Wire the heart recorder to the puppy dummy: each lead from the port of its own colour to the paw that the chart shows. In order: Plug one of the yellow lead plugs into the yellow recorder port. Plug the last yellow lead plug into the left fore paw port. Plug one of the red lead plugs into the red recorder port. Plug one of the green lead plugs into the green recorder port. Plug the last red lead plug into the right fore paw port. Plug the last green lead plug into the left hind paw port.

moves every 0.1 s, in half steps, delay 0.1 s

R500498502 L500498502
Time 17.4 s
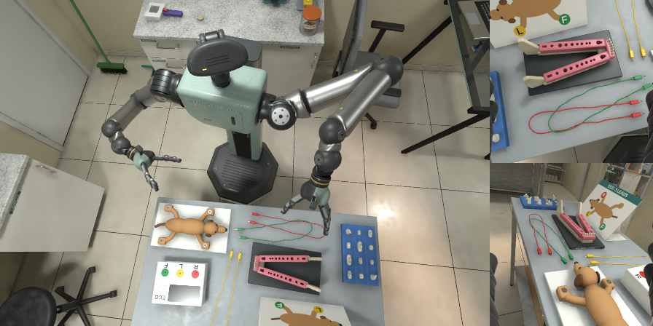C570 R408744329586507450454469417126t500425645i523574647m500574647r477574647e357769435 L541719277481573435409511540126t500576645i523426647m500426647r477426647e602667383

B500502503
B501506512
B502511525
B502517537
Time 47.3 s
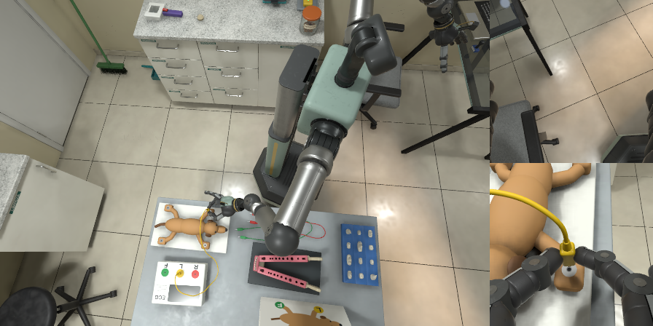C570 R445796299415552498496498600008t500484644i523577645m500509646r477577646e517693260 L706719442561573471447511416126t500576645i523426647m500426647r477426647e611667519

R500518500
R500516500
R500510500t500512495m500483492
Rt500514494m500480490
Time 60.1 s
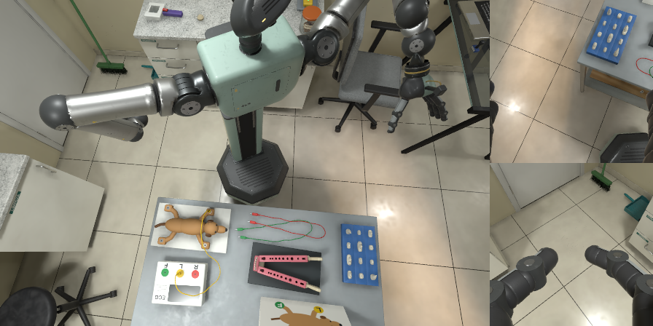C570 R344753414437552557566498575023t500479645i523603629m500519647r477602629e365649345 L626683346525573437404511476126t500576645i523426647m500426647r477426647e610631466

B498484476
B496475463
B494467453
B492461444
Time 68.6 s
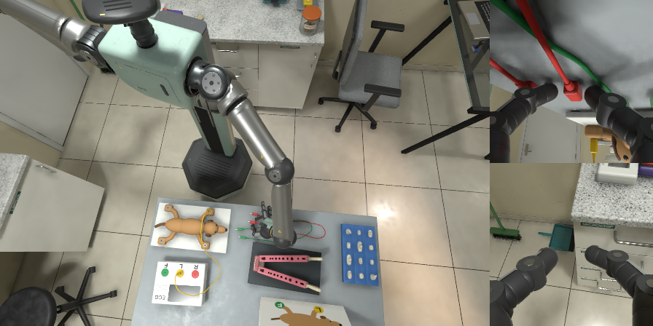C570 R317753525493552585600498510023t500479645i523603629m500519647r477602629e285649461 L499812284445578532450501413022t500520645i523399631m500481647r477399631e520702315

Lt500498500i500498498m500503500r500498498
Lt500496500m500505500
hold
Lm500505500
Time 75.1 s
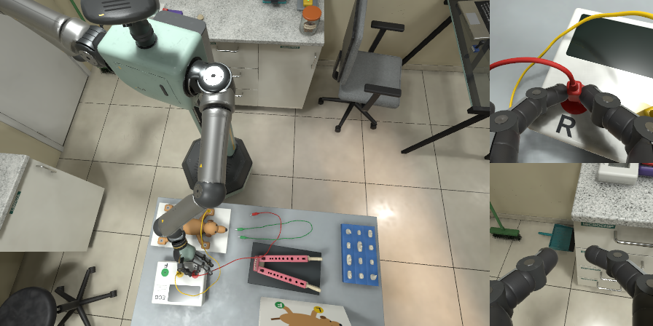C570 R317753525493552585600498510023t500479645i523603629m500519647r477602629e285649461 L432791230525563427403512478008t500516644i523423645m500490646r477423646e464689295

Lt500487495m500521490
Lt500484493m500524487
L502506500t500481491m500528484
L502514498t500479490m500531481
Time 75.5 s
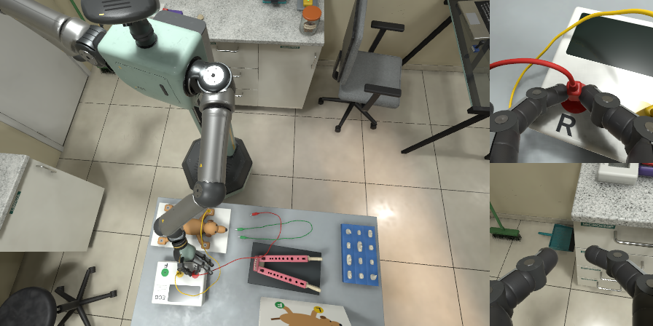C570 R317753525493552585600498510023t500479645i523603629m500519647r477602629e285649461 L432791230525563427403512478007t500515644i523422645m500491646r477422645e464689295

L504522498t500478489m500533480e502522504
L504528500e506528506
L506534498e502526506
L506526496e498522506
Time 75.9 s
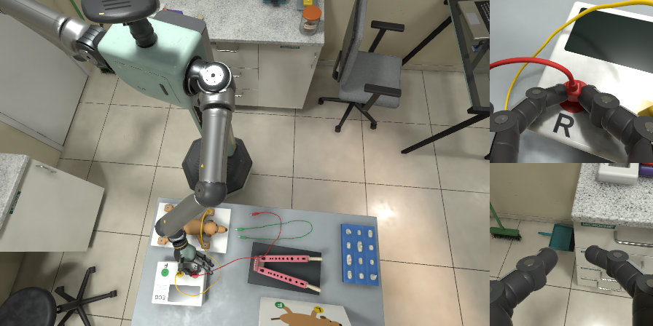C570 R317753526493552585600498510023t500479645i523603629m500519647r477602629e285649461 L432794229525563426403512478006t500514643i523422645m500490645r477422645e465693296

Le498516504
L508524501
hold
L506520500
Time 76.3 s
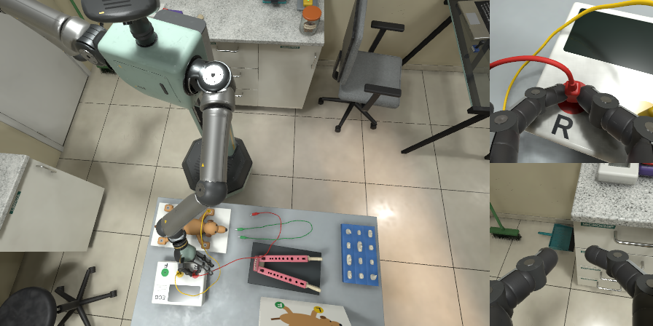C570 R317753526493552585600498510023t500479645i523603629m500519647r477602629e285649461 L432794229525562426403512478006t500514643i523422645m500490646r477422645e465693296

L506506500
L504492500
L504490500502500500500
hold
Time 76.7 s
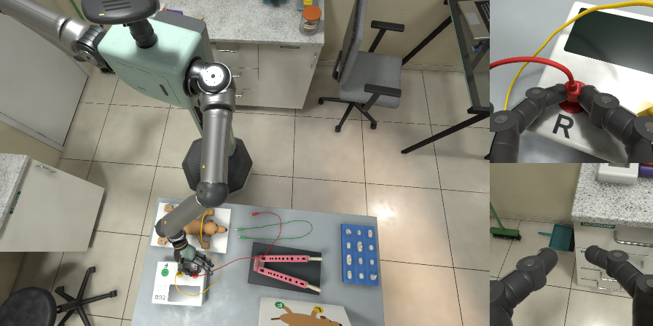C570 R317753525493552585600498510023t500479645i523603629m500519647r477602629e285649461 L432793229525564427403512478007t500514643i523422645m500490646r477422645e466692296

hold
hold
L502506500
L504518498
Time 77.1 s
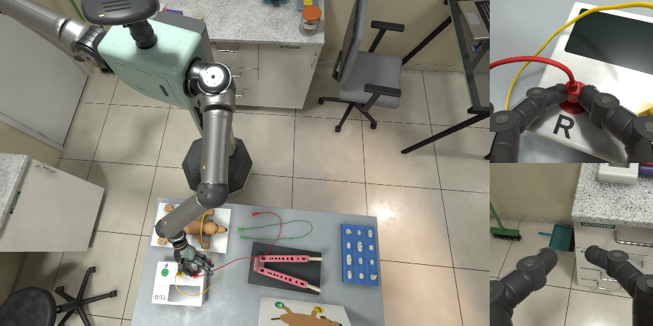C570 R317753525493552585600498510023t500479645i523603629m500519647r477602629e285649461 L432793229525564427403512478007t500514643i523422645m500490646r477422645e466692296

L504528500
L506536498
L506536498
hold
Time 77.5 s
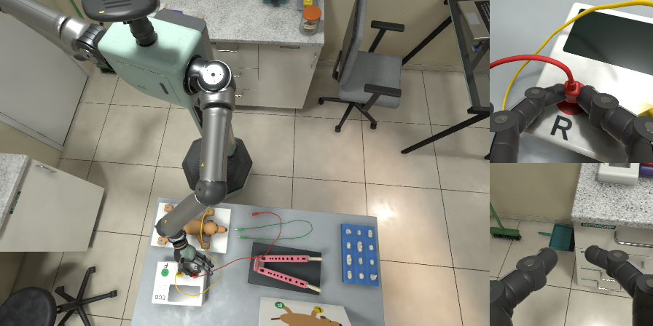C570 R317753526493553585600498510023t500479645i523603629m500519647r477602629e285649461 L432794229525562426403511477006t500513642i523422645m500489646r477422645e464694297

hold
hold
L506510500
L504492500
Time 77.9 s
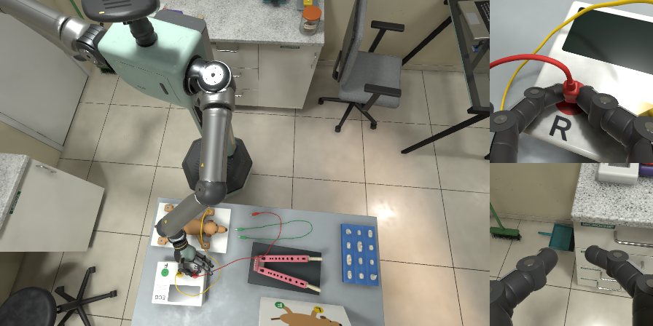C570 R317753526493552585600498510023t500479645i523603629m500519647r477602629e285649461 L432794229525563426403512478006t500513643i523422645m500489646r477422645e465694296

L502490500
L502492500
hold
hold
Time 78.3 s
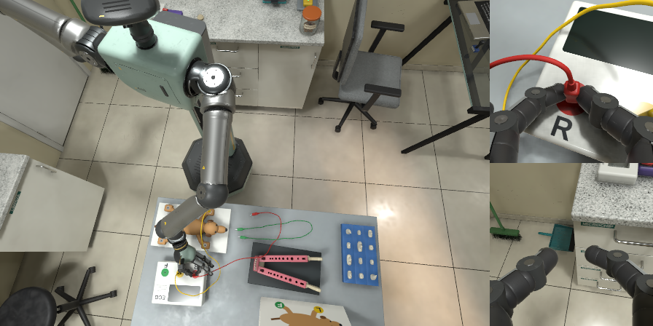C570 R317753525493552585600498510023t500479645i523603629m500519647r477602629e285649461 L432794229525564427403512478007t500514643i523422645m500490646r477422645e466692296

L502498500t500481491m500533479r500500499
L502502500t500486494i500494497m500525486r500494496
Lt500498499i500484491m500506495r500486492
Lt500507502i500482489m500493500r500481489
